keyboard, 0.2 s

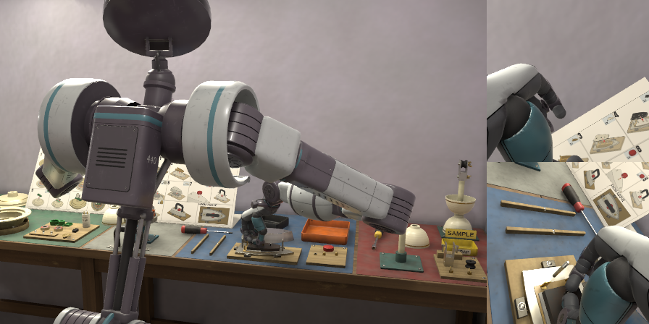R 37 641 1717, 2 100 -1, -57 2 82, 0, tips 24 46 133, 27 70 135, 9 54 90. L -215 335 2042, 8 93 35, -23 36 -90, 39, tips 22 -17 145, 22 -99 147, 9 -54 92. Base. Camera 677, 0 20 98, 100 0 0

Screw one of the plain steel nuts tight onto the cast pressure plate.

R> s1 e7 thumb 0 1 -1 index 1 -2 -1
